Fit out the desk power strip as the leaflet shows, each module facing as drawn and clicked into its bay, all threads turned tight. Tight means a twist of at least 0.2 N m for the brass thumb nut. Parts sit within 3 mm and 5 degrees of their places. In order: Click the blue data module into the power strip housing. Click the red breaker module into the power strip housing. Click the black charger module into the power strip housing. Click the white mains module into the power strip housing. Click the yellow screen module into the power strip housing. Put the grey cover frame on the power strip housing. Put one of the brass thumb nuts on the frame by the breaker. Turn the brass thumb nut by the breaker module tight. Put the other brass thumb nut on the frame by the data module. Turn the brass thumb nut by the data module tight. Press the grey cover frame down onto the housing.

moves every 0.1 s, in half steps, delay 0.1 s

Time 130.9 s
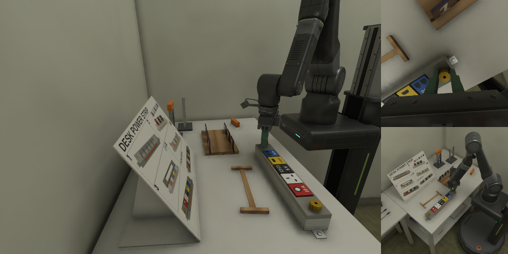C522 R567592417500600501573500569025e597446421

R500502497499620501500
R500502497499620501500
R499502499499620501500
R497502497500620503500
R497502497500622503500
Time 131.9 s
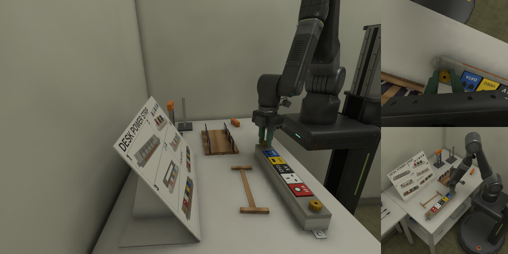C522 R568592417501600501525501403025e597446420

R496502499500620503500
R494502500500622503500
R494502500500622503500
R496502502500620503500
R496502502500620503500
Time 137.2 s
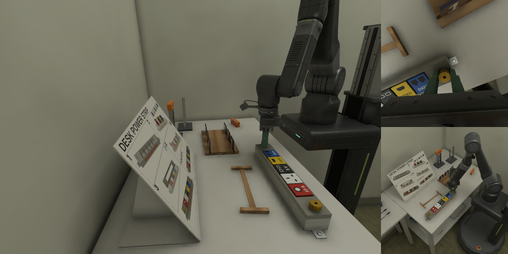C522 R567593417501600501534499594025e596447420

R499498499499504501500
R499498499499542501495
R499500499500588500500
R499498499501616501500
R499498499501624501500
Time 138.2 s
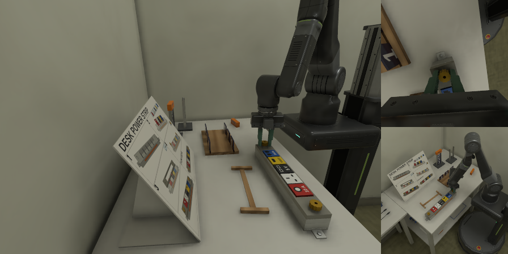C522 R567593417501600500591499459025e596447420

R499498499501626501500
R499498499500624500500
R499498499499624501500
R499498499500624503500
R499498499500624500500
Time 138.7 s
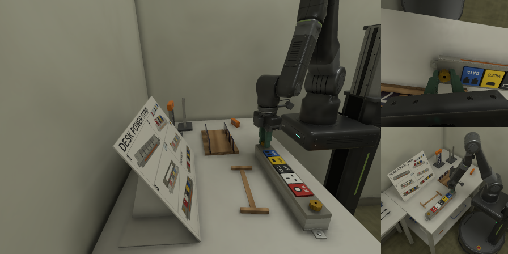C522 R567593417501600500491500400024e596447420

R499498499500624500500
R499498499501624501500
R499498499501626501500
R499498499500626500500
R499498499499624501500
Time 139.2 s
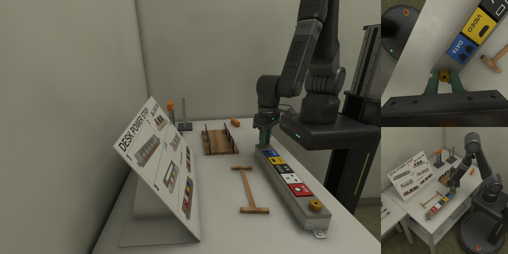C522 R567593417501600500411501455024e596447420

R499498499501624501500
R499498499501624501500
R499498499501622501500
R499498499499584501500
R499498499499536501500
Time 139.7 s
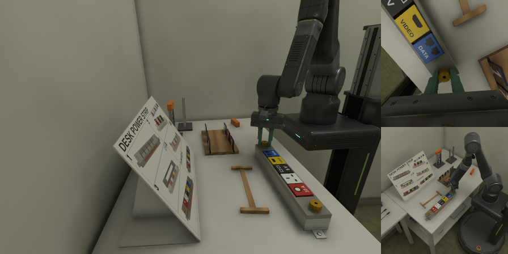C522 R567593417500600500414500552024e596447420

hold
hold
R499498499499502501510
hold
hold
hold
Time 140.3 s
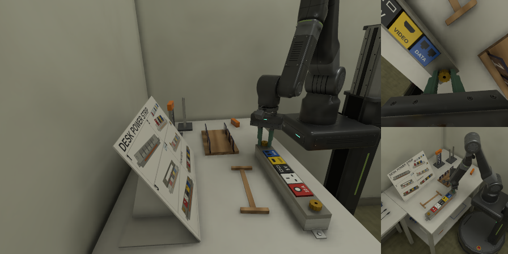C522 R567593417500600500417500555034e596447420

R500498500500498500500
R501498501500460500500
R501500501500412500500
R501500501500386500500
R501500501499378499500
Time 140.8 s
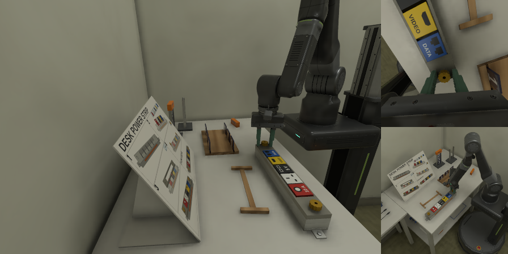C522 R567593417500600500400500506034e597447420

R500498503499378499500
R500498503499378499500
R501500501500378500500
R501500501500378500500
R501500501499378499500
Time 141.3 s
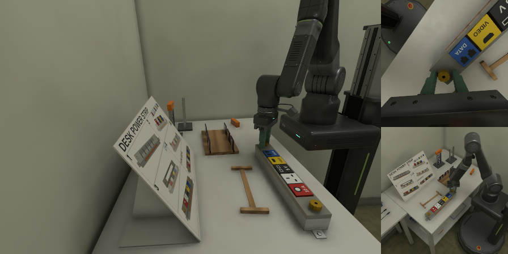C522 R567593417501600500452501412034e596447420

R500498500499378499500
R501498501499378499500
R501500501500376500500
R500500503500376500500
R501500501500378500500
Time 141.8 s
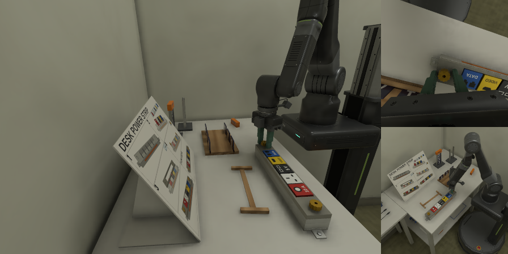C522 R567593417501600501559500419034e596447420

R501498501499378499500
R501500501499378499500
R500500503500378500500
R501500501500378500500
R501498501500378500500
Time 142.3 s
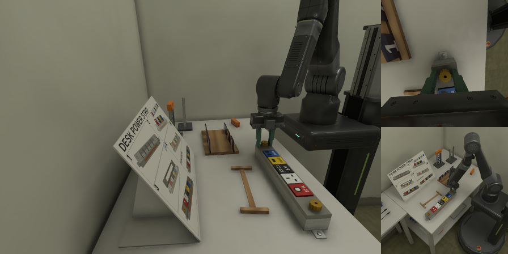C522 R567593417501600501596499528034e596447420

R500498500499378499500
R501498501499378499500
R500500503500382500486
R500500503499418501500
R500500500500466500500
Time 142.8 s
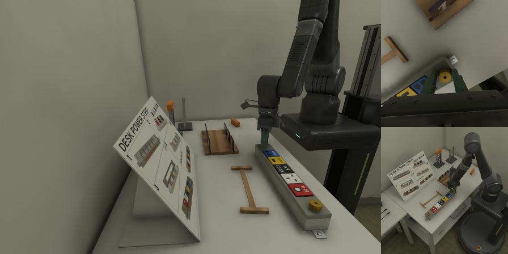C522 R567593417500600501537499593034e596447420

R501498501500494500500
hold
hold
R500498500499504501500
R500498500499540501494
R500498500500588500500
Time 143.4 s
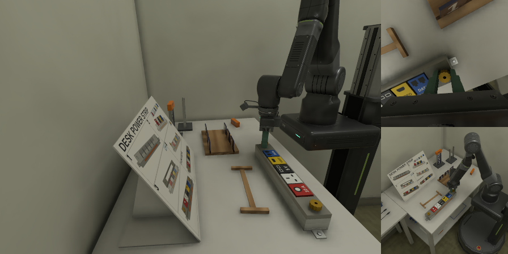C522 R567593417500600501538499592025e596447420

R500498500500614500500
R499498499501622501500
R499498499501624501500
R499498499501624501500
R499498499499624501500
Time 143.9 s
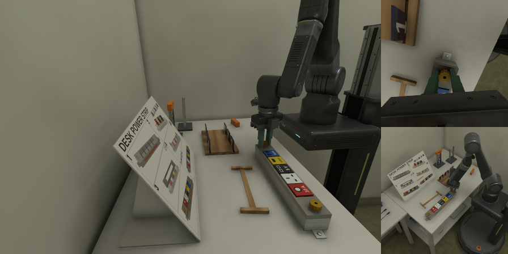C522 R567593417501600502599499513025e596447420

R499498499499624501500
R499498499500624503500
R499498499501622501500
R499498499501622501500
R499498499499624501500
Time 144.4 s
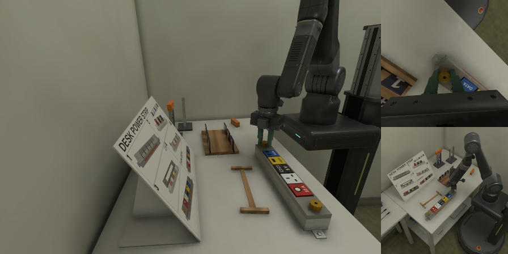C522 R567593417502600501555500416025e596447420

R497498497500624503500
R499498499501624501500
R497498500501624501500
R497498500500624503500
R497498500500624503500
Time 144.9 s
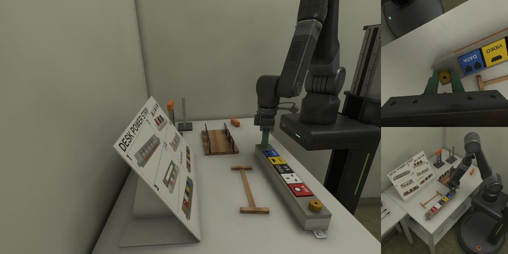C522 R567593417501600500448501415025e596447420

R497498500500622500500
R497498500500622500500
R497498500501624501500
R497498500501624501500
R497498500500620503500
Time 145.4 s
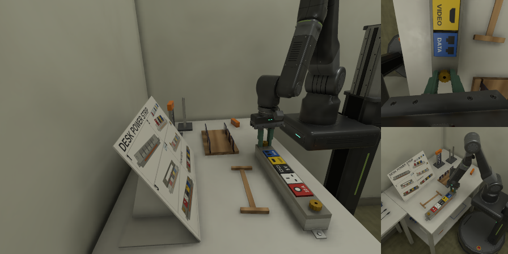C522 R567593417501600500400501510025e596447420

R497498500500584503500
R499498501501536501500
hold
hold
R499498501499500501510
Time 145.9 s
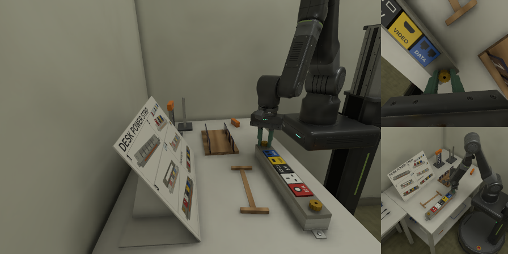C522 R567593417500600500417500555025e596447420

hold
hold
hold
hold
R501498501
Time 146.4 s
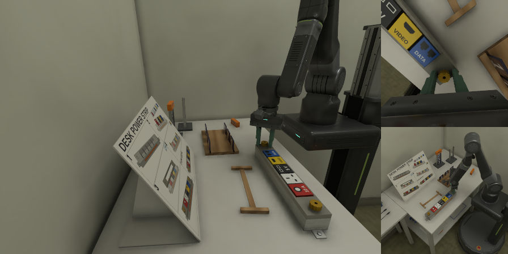C522 R567593417500600500417500555035e596447420

R501498501500498500500
R501500501500460500500
R501500501500412500500
R501500501500384500500
R501498501500378500500
R501498501500378500500
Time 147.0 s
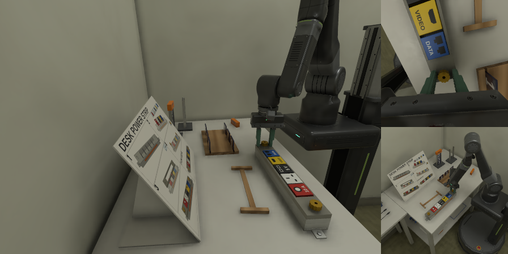C522 R567593417500600500400500494035e596447420

R501500501499378499500
R501500501499378499500
R500500500500378500500
R500498500500378500500
R501500501500378500500
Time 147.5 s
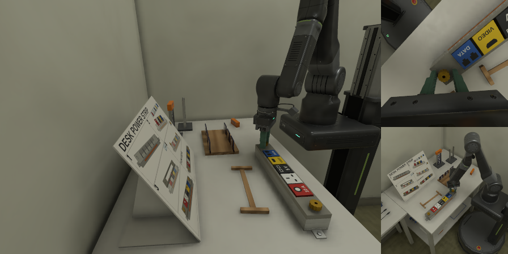C522 R567593417500600500462500407035e596447420

R501500501499378499500
R501500501500378500500
R500498503500378500500
R501498501500378500500
R501500501499378499500
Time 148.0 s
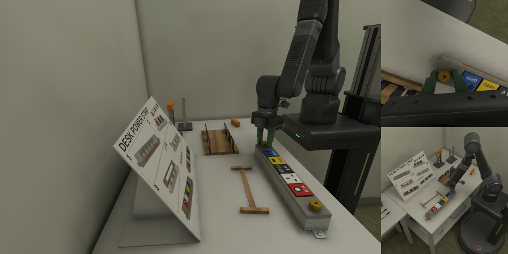C522 R567593417501600500567500426035e596447420

R501500501500378500500
R500500503500378500500
R501498501500378500500
R500498500500378500500
R501500501500378500500
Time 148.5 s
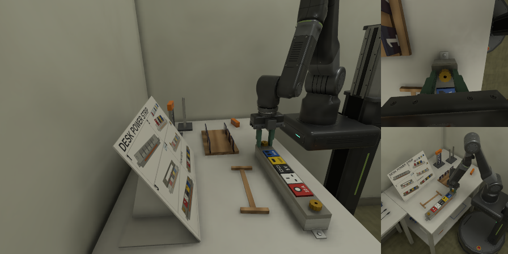C522 R567593417500600501592499539035e596447420

R501500501499378499500
R501500501499380499486
R499498501500418500500
R500498503500466500500
hold
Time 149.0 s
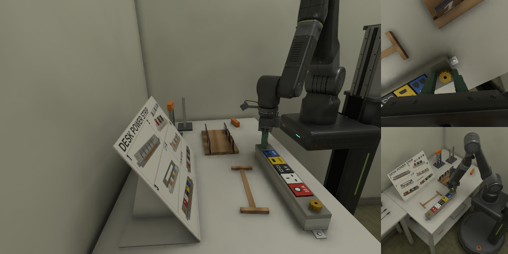C522 R567593417501600501535498594025e596447420

R499500499499502501500
R500500500499540501500
R500500500500590500495
R500500500500616500500
R499498499501622501500
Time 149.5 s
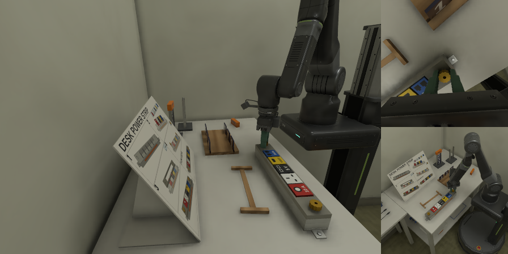C522 R567593417501600501569499572024e596447420

R499498499501624501500
R500498497500624500500
R499498499500624500500
R499498499500624500500
R499498499501624501500
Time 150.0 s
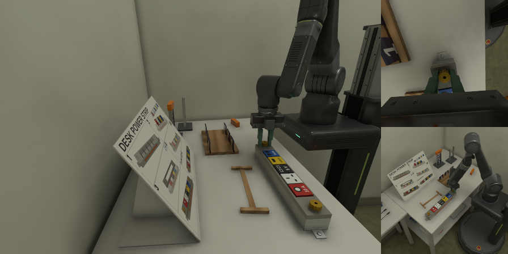C522 R567593417501600501595499469024e596447420

R497498497501624501500
R497498497500624503500
R497498497500624503500
R497498497500622503500
R496498499500622503500
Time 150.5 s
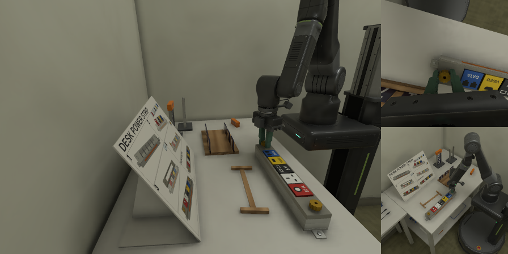C522 R567593417501600500513500401024e596447420

R496498499500624503500
R497498500501624501500
R497498500501624501500
R497498500501624501500
R497498500500624503500
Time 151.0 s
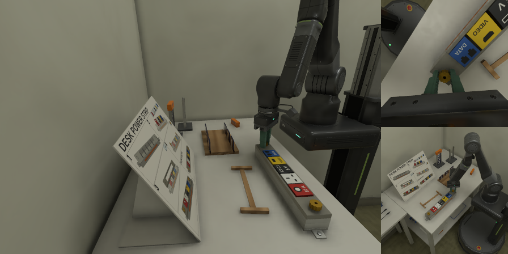C522 R567593417501600500416501446024e596447420

R497498500500624503500
R497498500501624501500
R497498500501620501500
R499498501500582503500
R499498501499536501500
